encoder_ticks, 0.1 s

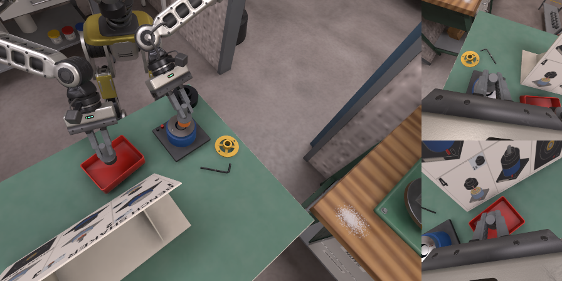R joints 100 24 -103 86 -112 64 -115, 602 -72 124, 57 5 -82, 9 -100 0, 17. L joints 117 26 -120 106 63 -79 110, 544 157 158, 65 32 -70, 44 -90 0, 17. Torso joints 415. Camera 947 69 741, -45 20 -87, 26 96 9
3183,2316,881,3028,774,2779,741,17,3376,2348,688,3258,2764,1145,3297,17,415

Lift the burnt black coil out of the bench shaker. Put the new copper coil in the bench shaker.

3183,2315,881,3028,774,2780,742,0,3362,2336,688,3270,2753,1138,3324,0,415
